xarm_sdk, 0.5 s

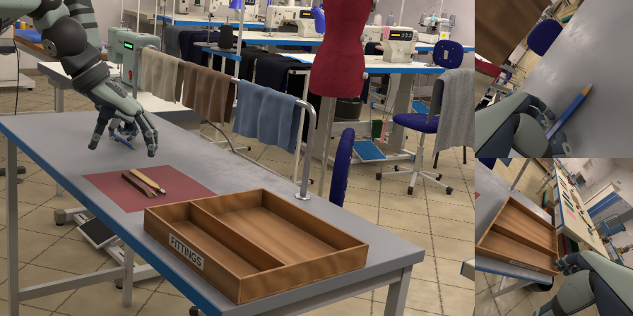R 470 -323 1043, 0 0 -100, 100 0 0, 81, tips 13 -10 103, 18 89 104, 3 90 105, -11 90 102. L 386 435 825, -1 0 -100, -86 -51 1, 13, tips 14 -22 91, 14 -58 92, 6 -37 62, -8 -34 56. Base. Camera 584 -1333 1354, 8 95 -30, 99 -5 9
right.set_servo_cartesian([470.5, -322.8, 1043.2, -179.9, 0.0, 90.0])
right.set_gripper_position(850)
right.move_thumb(12.5, -10.3, 103.3)
right.move_index(17.8, 89.0, 104.3)
right.move_middle(3.3, 89.6, 105.3)
right.move_ring(-10.6, 89.9, 102.2)
left.set_servo_cartesian([385.9, 435.3, 824.8, 179.5, 0.1, -59.1])
left.set_gripper_position(137)
left.move_thumb(14.2, -21.5, 90.6)
left.move_index(14.3, -57.6, 91.6)
left.move_middle(5.5, -36.5, 61.9)
left.move_ring(-8.5, -33.7, 55.5)
base.move(0.0, 0.0, 0.0)

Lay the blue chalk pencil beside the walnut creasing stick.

right.set_servo_cartesian([470.6, -322.8, 1043.1, -179.9, 0.0, 90.0])
left.set_servo_cartesian([386.6, 436.0, 820.2, 179.4, 0.2, -59.2])
left.set_gripper_position(136)
left.move_thumb(14.1, -21.2, 90.6)
left.move_index(14.8, -57.3, 91.6)
left.move_middle(5.5, -36.6, 62.0)
left.move_ring(-8.5, -33.7, 55.6)
base.move(0.0, -0.1, 0.0)
